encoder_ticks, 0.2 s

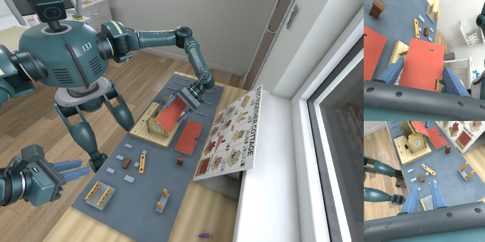R joints 76 31 -44 66 106 -105 115, 537 -149 250, -18 69 -70, 97 26 1, 26. L joints 97 64 -108 89 -29 69 -39, 461 226 151, -10 -83 -56, -68 -36 64, 83. Torso joints 298. Base. Camera 844 -77 679, -47 45 -76, 65 76 5
2914,2399,1552,2795,3259,856,3357,26,3149,2775,825,3055,1721,2838,1600,83,298,0,0,2048

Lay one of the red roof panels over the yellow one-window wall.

2914,2399,1552,2796,3259,856,3357,26,3145,2783,828,3065,1726,2823,1598,74,298,0,0,2048
